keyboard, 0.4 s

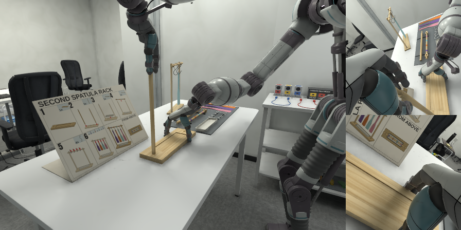R 22 399 911, -1 100 0, -88 0 48, 106, tips 22 -4 153, 29 124 155, 5 121 155. L -78 56 729, 1 100 -1, -4 -1 -100, 30, tips 22 -32 153, 34 -83 154, 9 -82 154. Base. Camera 420, 0 30 95, 100 1 0

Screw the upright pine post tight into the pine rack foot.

R> a1 x15 L> d1 q32 x1
